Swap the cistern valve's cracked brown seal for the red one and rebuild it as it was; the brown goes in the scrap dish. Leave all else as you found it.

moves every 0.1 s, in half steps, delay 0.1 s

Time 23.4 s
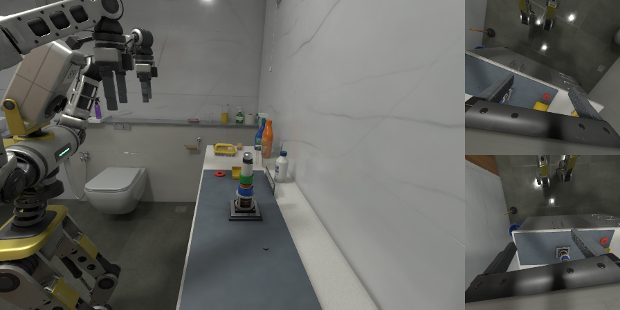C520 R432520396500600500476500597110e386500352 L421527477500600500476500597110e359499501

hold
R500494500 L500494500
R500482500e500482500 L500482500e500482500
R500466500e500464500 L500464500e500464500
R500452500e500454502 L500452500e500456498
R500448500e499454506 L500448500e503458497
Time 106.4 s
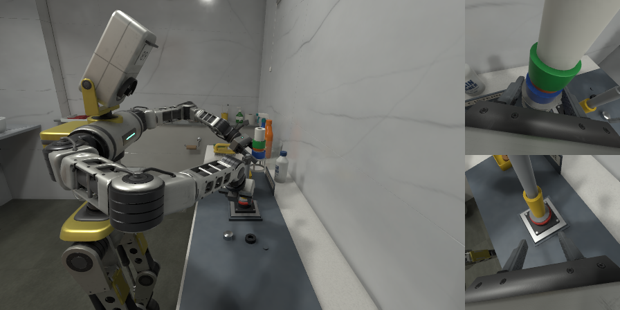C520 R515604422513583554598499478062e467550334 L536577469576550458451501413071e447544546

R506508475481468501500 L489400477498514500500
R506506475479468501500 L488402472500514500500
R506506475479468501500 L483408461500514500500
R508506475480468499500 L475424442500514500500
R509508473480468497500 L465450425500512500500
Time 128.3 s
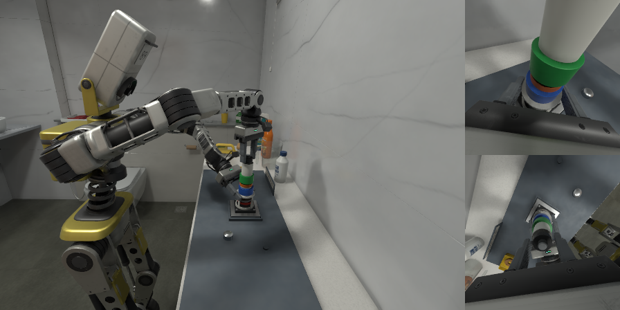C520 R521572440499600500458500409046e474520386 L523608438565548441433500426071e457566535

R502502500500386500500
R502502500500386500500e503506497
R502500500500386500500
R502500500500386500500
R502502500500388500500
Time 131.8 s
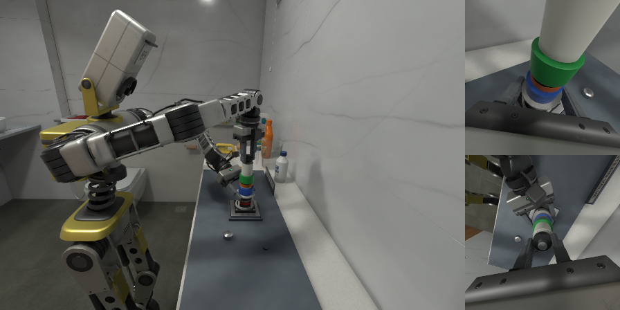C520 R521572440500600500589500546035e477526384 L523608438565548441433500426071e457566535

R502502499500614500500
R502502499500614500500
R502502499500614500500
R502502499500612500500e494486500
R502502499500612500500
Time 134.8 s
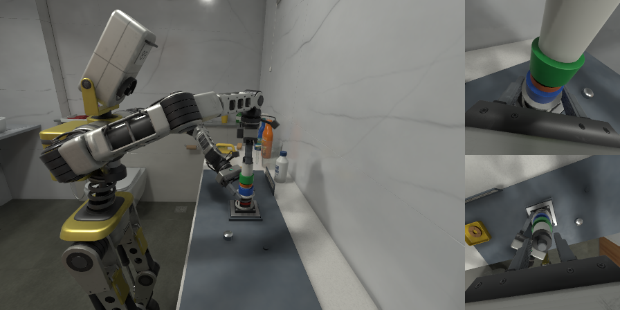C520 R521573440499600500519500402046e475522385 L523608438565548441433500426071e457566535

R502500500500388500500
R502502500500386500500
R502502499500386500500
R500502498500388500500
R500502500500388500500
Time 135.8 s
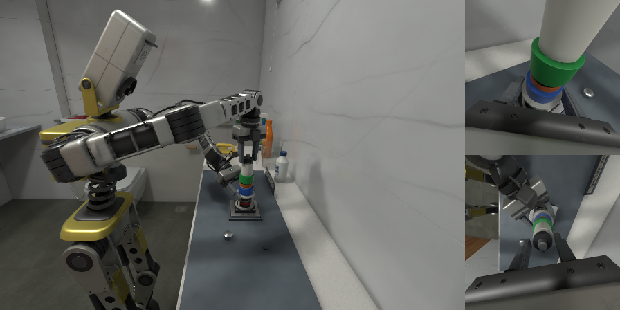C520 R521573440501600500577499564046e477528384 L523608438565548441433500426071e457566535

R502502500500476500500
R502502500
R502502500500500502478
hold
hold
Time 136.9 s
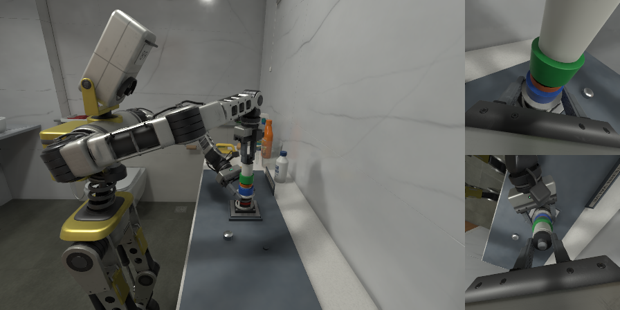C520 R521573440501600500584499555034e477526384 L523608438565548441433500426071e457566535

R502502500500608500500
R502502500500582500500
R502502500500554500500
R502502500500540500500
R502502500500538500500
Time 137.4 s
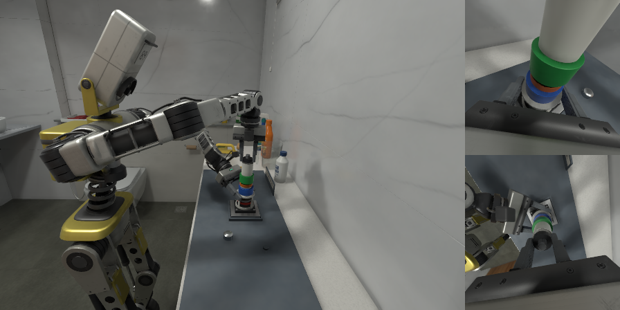C520 R521573440500600499598500482034e476525384 L523608438565548441433500426071e457566535

R502502500500538500500
R502502500500542500500
R502502500502568500500
R504502501502596500500
R504502501500610500500e493486504
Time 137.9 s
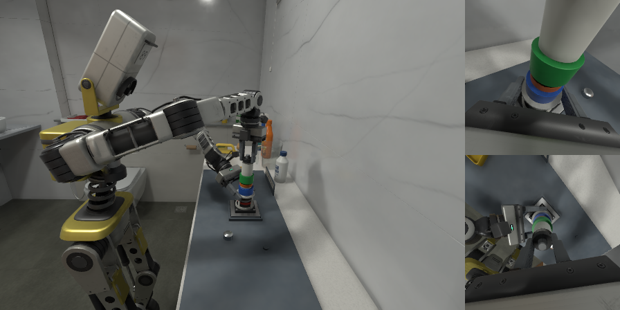C520 R520573440500600500578500437034e476524384 L523608438565548441433500426071e457566535

R504502499500610500500
R504502499500590500500
R504502499500568500500
R504502499500556500500
R504500499500552500500
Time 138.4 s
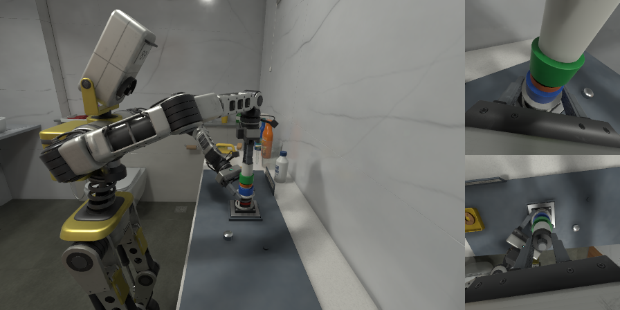C520 R520573440500600499508499400034e475522385 L523608438565548441433500426071e457566535

R504500499500540500500
R504500499502526500500
R504500499502520500500
R505500497500518500500
R505500497500518498500
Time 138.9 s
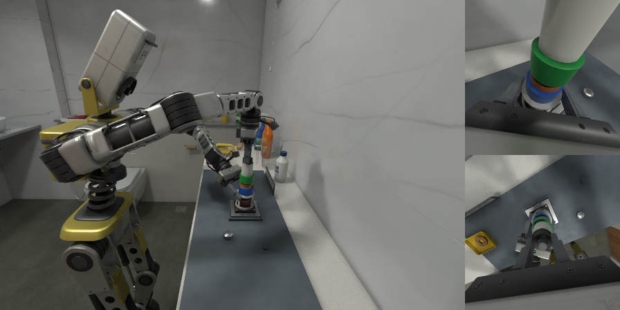C520 R520573440499600500479500402034e474521386 L523608438565548441433500426071e457566535

R505500497500520498500
R505500497500520500500
R505500497500520500500
R505500497500520500500
R505500497500520500500
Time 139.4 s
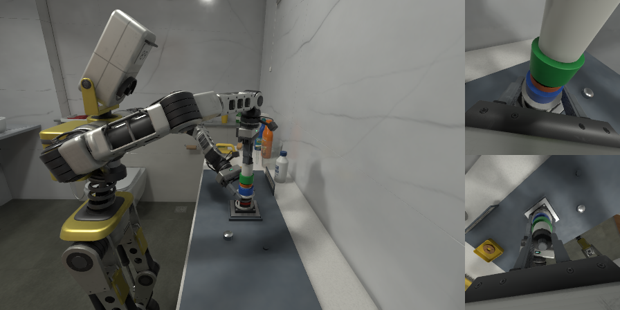C520 R520573440499600500463500407034e474521386 L523608438565548441433500426071e457566535

R505500497500520500500
R505500497500520498500
R502502500500494500500 L502500500500500500500
hold
hold
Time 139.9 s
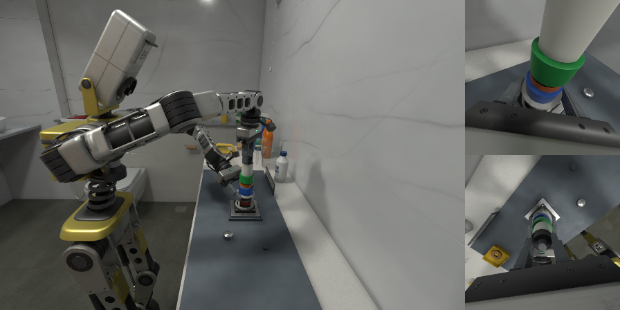C520 R521573440499600500457500410034e474521386 L523608439565548441433500426071e457566535

R500502500
hold
R500502500500512502500
R500502500500542502500
R500502500500550500500
R500502500500532500500
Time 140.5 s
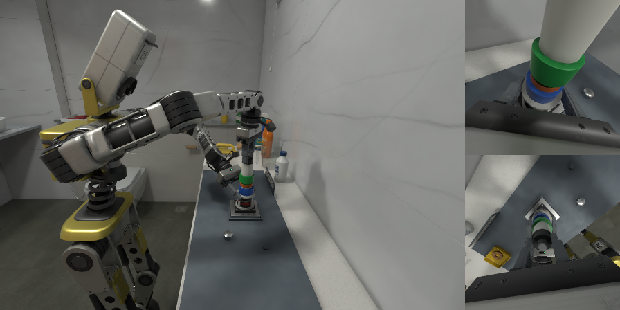C520 R521573441499600500443500418035e474520386 L523608439565548441433500426071e457566535

hold
hold
R500500498500504500521 L500502500500500500529
hold
hold
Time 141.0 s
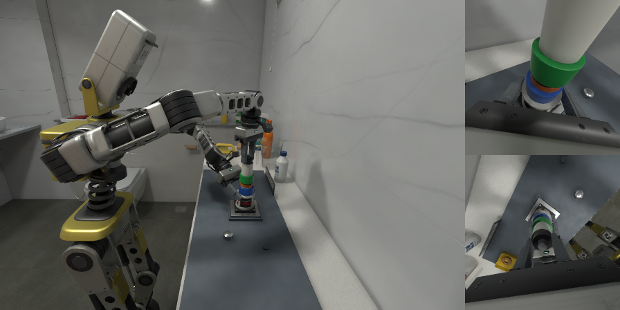C520 R521573440499600501436500423049e474520385 L523608439565548441433500426091e457566535

hold
R500496502 L498498501
R501472502 L482486514e483502520
R499446498498500500500 L465474532e468496535
R489432479 L453466548e457482549
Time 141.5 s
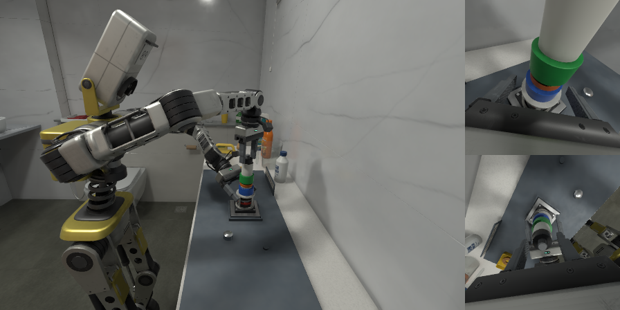C520 R521567440499600500435500424056e473518387 L519605442565548441433500426100e453566539

R481434454 L448458553
R472458423 L452456560
R464492406 L458454568
R462526406 L467452581
R466550415500500500504 L478450589
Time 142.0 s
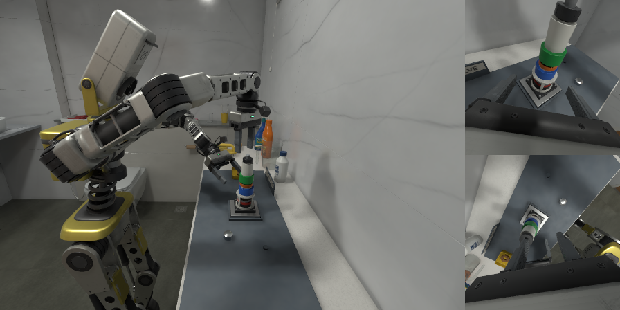C520 R514559423500600500435500424056e468511365 L508595457565548441433500426100e436557554

R473576435 L482450597
R481594454e497526446 L485450593
R485606467e503532462 L487458577
R488606472e507536471 L492468558
R490608473e509540473 L497484530
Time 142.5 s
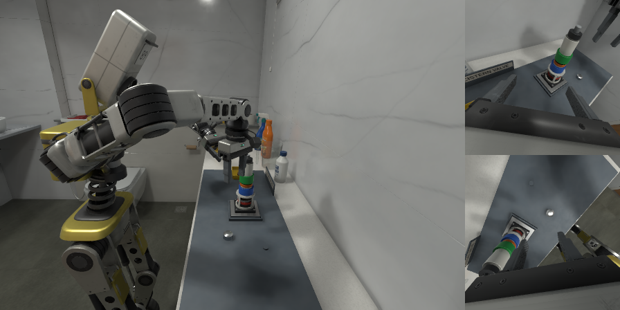C520 R508582409500600500435500424060e467518350 L503582480565548441433500426100e414550562

R490606473e509538480 L500496510
R490606475
R491602477
R493588486 L500500500
R498566493
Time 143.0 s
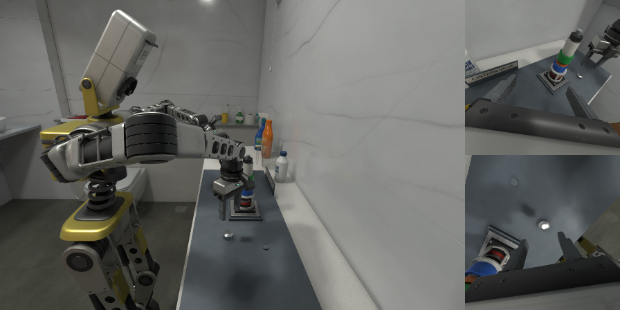C520 R506610402500600500435500424060e471529346 L503581482565548441433500426100e413550562

R499534498
R500510500
R500500500
hold
hold
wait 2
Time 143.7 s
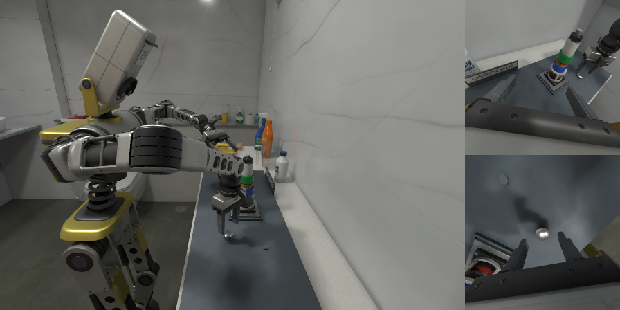C520 R505617402500600500435500424060e471531346 L503581482565548441433500426100e413550562

hold
hold
hold
R498500501
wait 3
R500516500
R500532500500502500500
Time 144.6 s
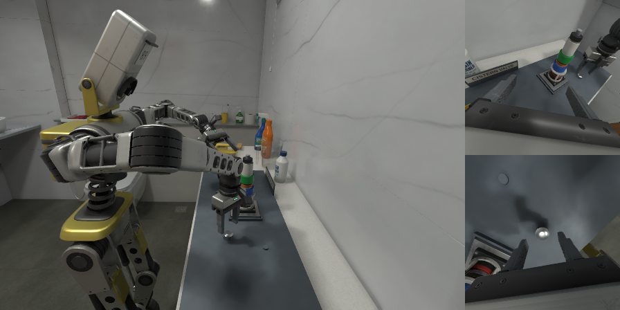C520 R505618402500600500435500424060e472532346 L503581482565548441433500426100e413550562

R500538500
R502534500
R500528500
R500520498
R500510498
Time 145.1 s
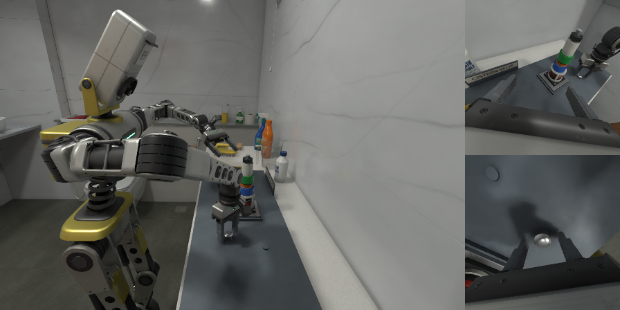C520 R505626402500600500435500424060e473536348 L503581482565548441433500426100e413550562

hold
hold
R500500500502500500460
hold
R500500500500500500500
hold
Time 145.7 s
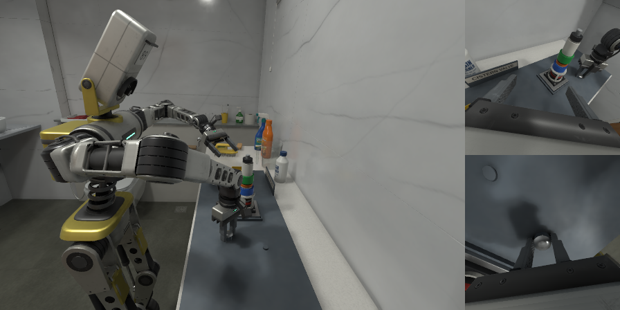C520 R505627402500600501435500424031e473536347 L503581482565548441433500426100e413550562

R500496500
R500472500
R501444502500498500500
R502420507500488500500
R505408514500476500500e486456499
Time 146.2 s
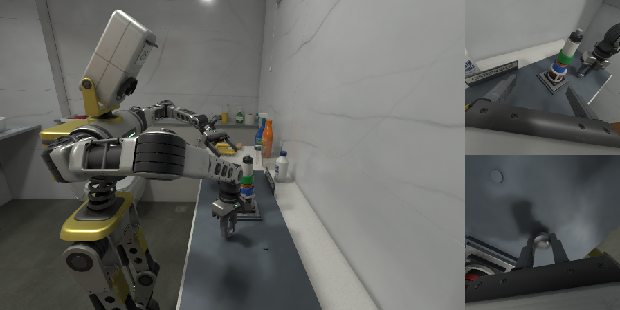C520 R505619402500600500436500423031e471532346 L503581482565548441433500426100e413550562

R506410516500468500500e489462503
R506418518500464500500e492468508
R508424518500462500500
R508424518500462500500
R508426518500464500500
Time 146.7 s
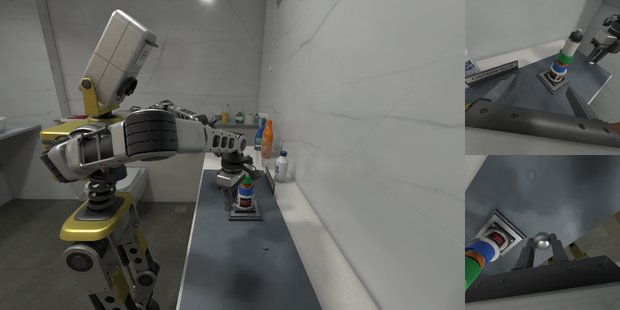C520 R507596407500600500463500407031e469523348 L503581482565548441433500426100e413550562

R508426516500464500500
R508426516500462502500
R508424518500462500500
R508424518500462500500
R508424518500464500500
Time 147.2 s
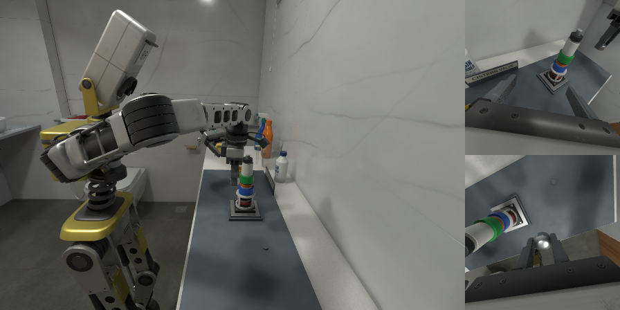C520 R509575411500600500497500400031e468517352 L503581482565548441433500426100e413550562

R508426518500464500500
R507428520500462500500
R510430525500462500500
R514438534500462500500
R522456553500462500500
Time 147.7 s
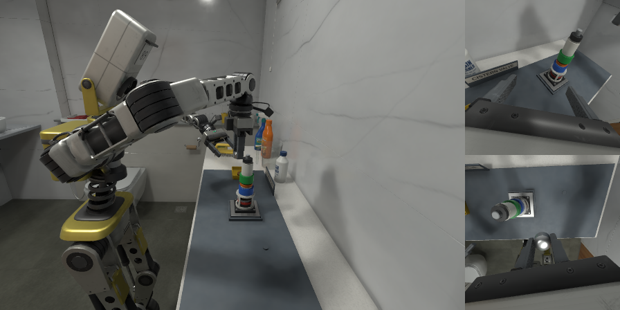C520 R511556417499600500531501405031e469513362 L503581482565548441433500426100e413550562

R530472571500464500500
R536488585500464500500
R539502590500466498500
R529522567500478498500
R517536537500488498500
